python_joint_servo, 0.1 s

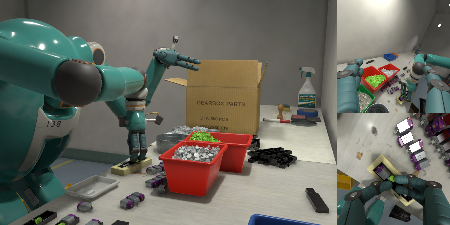R joints 100 30 -76 111 -103 90 -30, 367 35 25, 0 -1 -100, 67 -74 1, 5, tips 0 -11 130, 12 10 131, -12 11 131. L joints 27 39 49 133 -71 76 -98, 406 271 316, 56 -82 -7, -78 -56 27, 126, tips 0 75 145, 12 -74 147, -12 -74 147. Torso joints 390. Camera 816 -807 316, -37 91 -16, 93 38 0
right.servo_j([1.750, 0.529, -1.329, 1.933, -1.791, 1.569, -0.529])
right.gripper.move(0.005)
right.move_thumb(0.000, -0.011, 0.130)
right.move_index(0.012, 0.010, 0.131)
right.move_middle(-0.012, 0.011, 0.131)
left.servo_j([0.467, 0.675, 0.852, 2.316, -1.245, 1.332, -1.705])
left.gripper.move(0.126)
left.move_thumb(0.000, 0.075, 0.145)
left.move_index(0.012, -0.074, 0.147)
left.move_middle(-0.012, -0.074, 0.147)
torso.move(0.390)

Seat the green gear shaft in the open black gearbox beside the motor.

right.servo_j([1.748, 0.531, -1.330, 1.930, -1.792, 1.567, -0.534])
right.gripper.move(0.004)
right.move_thumb(0.000, -0.011, 0.129)
right.move_middle(-0.012, 0.010, 0.131)
